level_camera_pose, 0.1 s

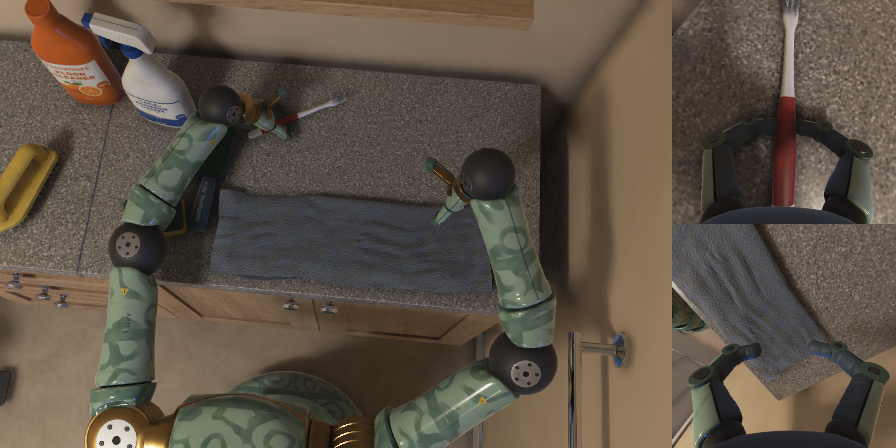R 160 939 311, -14 98 10, 58 0 81, 33, tips 0 -22 84, 0 22 85. L -88 1064 509, 56 79 24, 40 0 -92, 10, tips 0 12 83, 0 -9 83. Camera 1062, -1 96 29, 100 1 0
R540735328486598510558500581033t500500500i500500500 L478766377556579524540500408010t500500500i500500500

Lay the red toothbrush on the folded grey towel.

L478766377556579524540500408000t500497499i500505499
